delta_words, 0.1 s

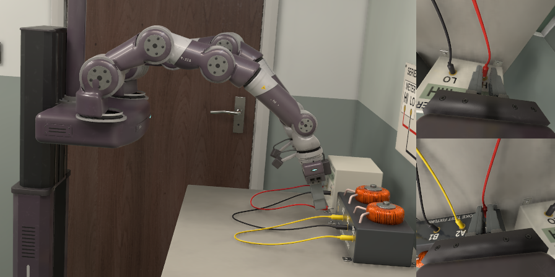R 329 502 1665, 28 96 -1, 4 0 100, 11. L 361 502 1890, 43 90 -3, 4 1 100, 19. Base. Camera 560, 1 20 98, 100 -6 0

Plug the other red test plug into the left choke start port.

R left 1 up 1 close 11 L left 3 up 1 tipleft 1 open 7 B500500500
